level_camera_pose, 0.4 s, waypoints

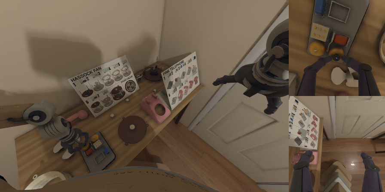R 297 241 205, 40 85 34, 64 0 -77, 126, tips 0 -74 146, 0 74 147. L -343 609 159, 0 100 0, -44 0 -90, 24, tips 0 21 146, 0 -20 146. Base. Camera 1461, 0 77 64, 100 0 0
R574560301540585534564500423126t500500500i500500500 L414652290500600500456500410024t500500500i500500500 B500500500

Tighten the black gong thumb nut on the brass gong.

L414652290500600500525500403012t500493500i500506500
